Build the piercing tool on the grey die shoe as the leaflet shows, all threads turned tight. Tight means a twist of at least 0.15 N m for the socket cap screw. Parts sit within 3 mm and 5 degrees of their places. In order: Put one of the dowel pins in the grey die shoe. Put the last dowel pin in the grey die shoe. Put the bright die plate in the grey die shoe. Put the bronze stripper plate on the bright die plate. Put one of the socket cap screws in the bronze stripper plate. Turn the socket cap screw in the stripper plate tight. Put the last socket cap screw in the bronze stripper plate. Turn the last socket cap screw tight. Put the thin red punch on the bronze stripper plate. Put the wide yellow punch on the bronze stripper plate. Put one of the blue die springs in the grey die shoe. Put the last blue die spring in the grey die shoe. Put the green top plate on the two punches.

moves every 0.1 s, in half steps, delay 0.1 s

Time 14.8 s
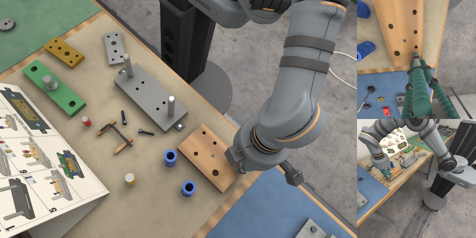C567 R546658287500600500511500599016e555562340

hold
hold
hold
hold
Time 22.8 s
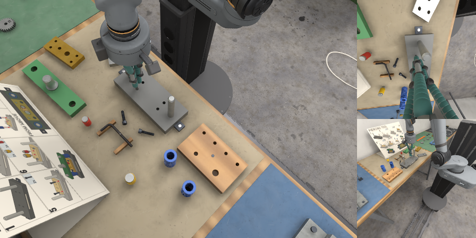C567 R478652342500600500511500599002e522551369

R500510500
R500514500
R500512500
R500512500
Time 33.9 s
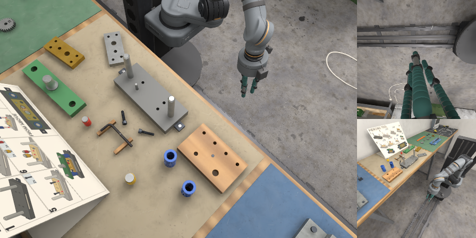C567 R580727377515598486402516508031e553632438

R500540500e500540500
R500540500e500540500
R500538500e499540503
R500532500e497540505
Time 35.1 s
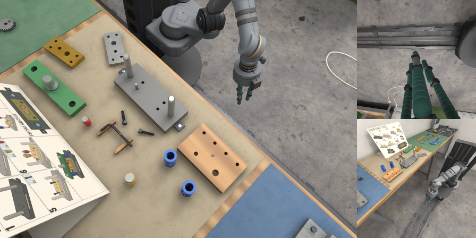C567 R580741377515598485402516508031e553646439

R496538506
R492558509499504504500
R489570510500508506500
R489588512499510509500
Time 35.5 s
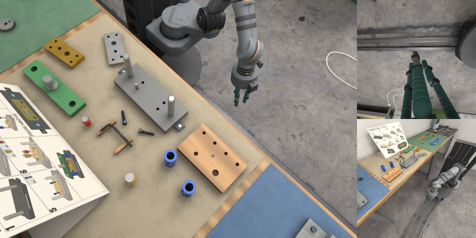C567 R578752379511598485402513512031e555648436

R487600513499512511497
R486606515498514513500
R484608514499514515496
R486608515497516516500
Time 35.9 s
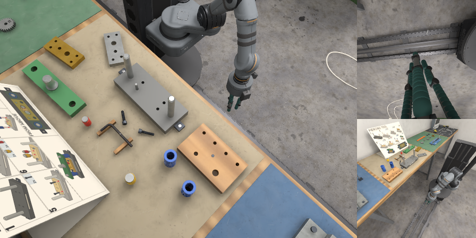C567 R575775381500599485402504521027e562656426

R485608513495516516500
R486608515495518516500
R485608513495518516497
R485606511493518517500
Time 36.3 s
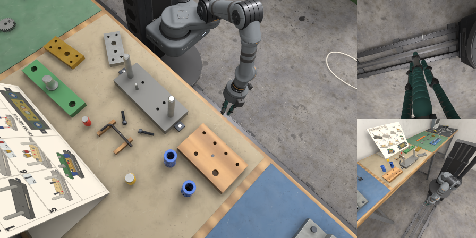C567 R572799385487598484406493534024e571675422

R483606512493518517500
R483606512491516518500
R485606511491516518500
R487606511490516516500
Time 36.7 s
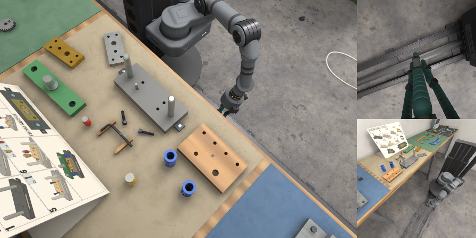C567 R569823388472594482413483546024e577700423

R487606511492514513497
R487600511491510511497
R488592508492508509500
R489578506494506506500
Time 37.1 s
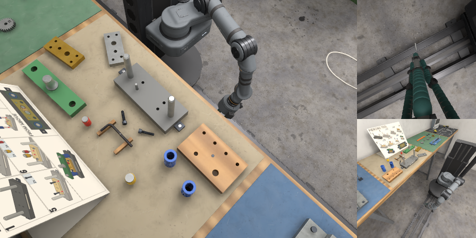C567 R566845390462591481419478555021e581725424

R491564505496506506500
R492548503
R493534498
R495518497497500499500
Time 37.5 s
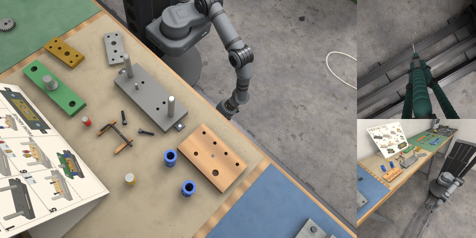C567 R564856391459589481422477557021e581737425

hold
hold
R502498499500500500500
hold
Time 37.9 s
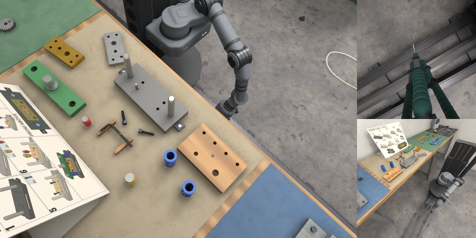C567 R564857391460589480422477558021e581737425

R500500500
R497504499
R492516494500506500500
R486528490500510500500
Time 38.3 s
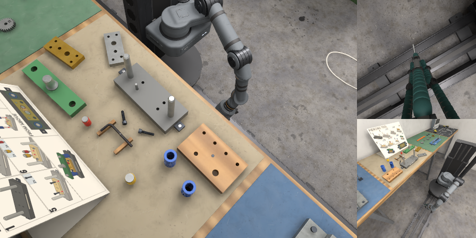C567 R563859390459589481423477559021e581739425

R482536489500508500500
R484536489
R486530490
R489522491
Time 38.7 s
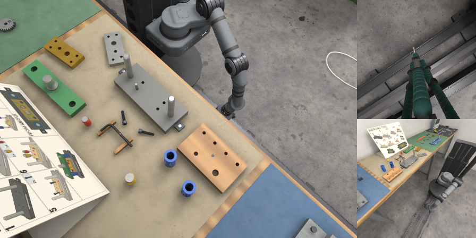C567 R560866388458589482425477562021e579747422

R492516494
R497510497
hold
hold
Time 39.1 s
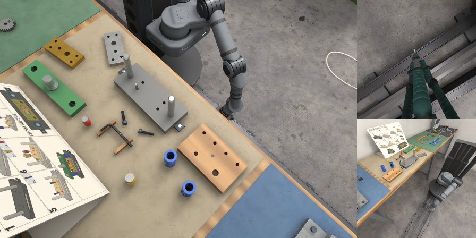C567 R559868387458589482425477562021e578749421

R499500498
hold
R500502500
R497510499
R492518496500502500500
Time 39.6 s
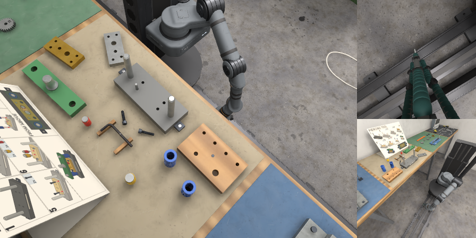C567 R559869387458589482425477562021e577750421

R491520497
R493518498
R497514497
R499508498
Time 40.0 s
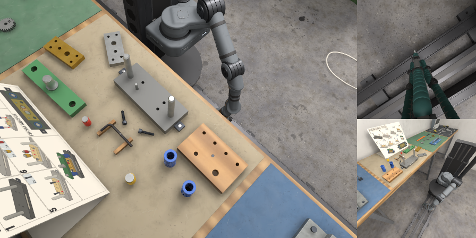C567 R557873386458589483425477562021e576754420

R500504500
hold
hold
hold
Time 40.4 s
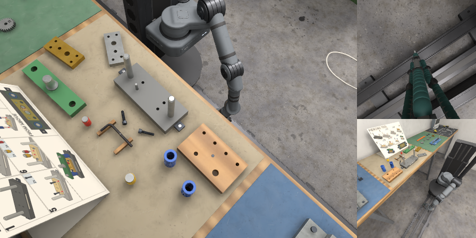C567 R557874386458589482425477562021e576754421

R498502501500498500500
R497502499500496500500
R497504499
R500504500
hold
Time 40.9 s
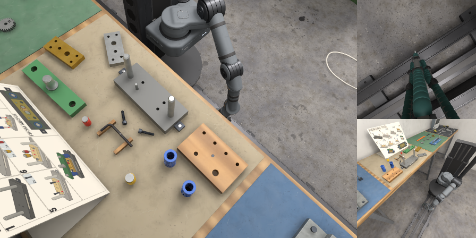C567 R557874386459589482424477561021e576755421

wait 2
R498502501500500500490
R498502501500500500490
R498502501500500500490
R500502500500500500484
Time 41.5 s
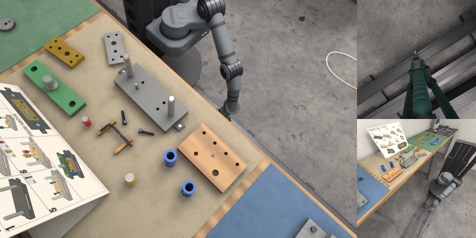C567 R556874386459589481424478561011e575755421

hold
hold
hold
hold
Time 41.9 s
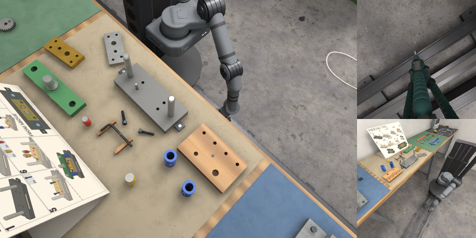C567 R556874386459589481424477561010e575755421

hold
hold
R500494500
R500488500
R500478500
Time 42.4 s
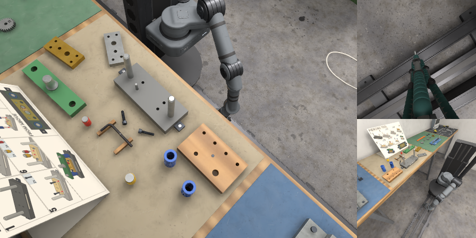C567 R556873386459589481424478561010e575754421

R500470500
R500462500
R500460500
R500474500
